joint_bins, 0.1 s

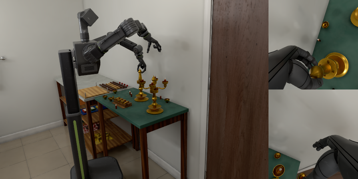R joints 127 32 -113 100 -94 68 -110, 561 -93 482, 0 0 -100, 100 0 0, 81, tips 13 -11 103, 20 89 104, 5 90 105, -8 34 56, -18 33 50. L joints 108 35 -123 95 92 -62 41, 528 167 278, -40 19 -90, -87 22 44, 28, tips 13 -19 104, 20 -60 105, 4 -59 105, -8 -34 49, -18 -33 44. Torso joints 860. Base. Camera -88 -1663 695, 27 92 -29, 95 -30 -6

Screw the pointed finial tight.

128 128 128 128 128 128 128 255 128 128 128 128 128 128 128 128 128 128 128 128 128 128 128 125 130 133 128 134 129 82 40 128 128 128 128 128 128 128 128 128 128 128 128 128 128 128 128 128 128 128
